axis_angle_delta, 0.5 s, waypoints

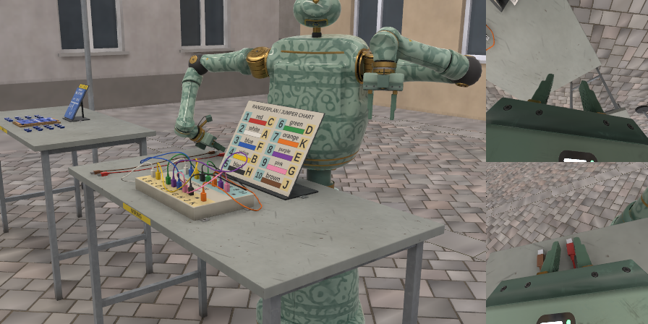R 45 -456 887, -78 29 -55, 35 94 0, 27. L 372 378 1146, 16 5 -99, -35 94 -1, 50. Base. Camera 1866 925 1395, -80 -55 -24, -57 82 -1

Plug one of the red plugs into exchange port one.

right position: 0.5 0.2 -2.4; rotation: -0.40 -0.89 0.22 0.1
left position: 0.1 0.0 0.0; rotation: 0.22 0.97 -0.07 0.1
base: 0.0 0.0 0.0
